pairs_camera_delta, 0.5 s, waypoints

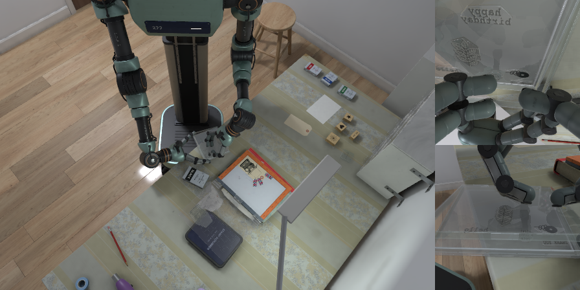R -77 9 1373, 86 -21 46, 43 77 -46, 126, tips 0 -80 144, 12 89 137, -12 73 146. L -32 19 1357, -58 52 63, 38 85 -36, 18, tips 0 18 129, 12 -17 130, -12 -17 130. Camera 1242, 3 -46 -89

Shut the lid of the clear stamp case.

R: position x=+0 y=+0 z=+0 thumb thumb_x=+0 thumb_y=+5 thumb_z=+2 index index_x=+0 index_y=-9 index_z=+5 middle middle_x=+0 middle_y=-5 middle_z=+2 | L: position x=-3 y=+8 z=+11 rotation rx=-0.6 ry=+0.1 rz=-0.7 grip=+1 thumb thumb_x=+0 thumb_y=+1 thumb_z=+1 index index_x=+0 index_y=-1 index_z=+2 middle middle_x=+0 middle_y=+1 middle_z=+0
